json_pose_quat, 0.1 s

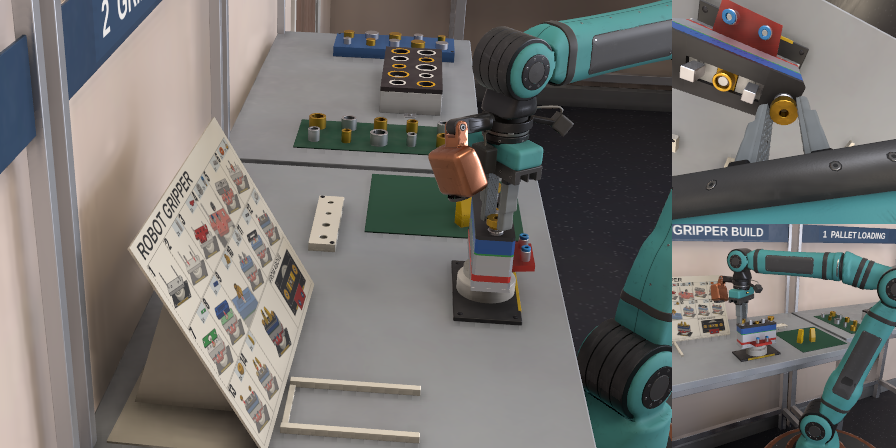R 362 166 157, 0 0 -100, -43 90 0, 26. Camera 729 1506 798, -9 -90 -43, -100 9 3
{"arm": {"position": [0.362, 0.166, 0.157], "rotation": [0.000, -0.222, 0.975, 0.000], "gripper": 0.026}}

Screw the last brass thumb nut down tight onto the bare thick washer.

{"arm": {"position": [0.362, 0.166, 0.158], "rotation": [0.000, 0.103, 0.995, 0.000], "gripper": 0.000}}
